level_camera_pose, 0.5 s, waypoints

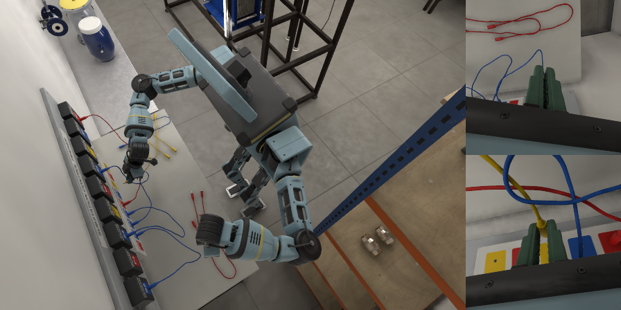R -491 1202 515, -44 86 -26, 52 0 -85, 12. L -82 989 183, -6 100 0, 11 0 -99, 3. Base. Camera 2128, -1 88 47, 100 1 0
R377800379456586474552500415012 L480747296494600500511500401003 B500500500

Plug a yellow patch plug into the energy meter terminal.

R376800378456586473552500415000 L480747296494600500511500401007
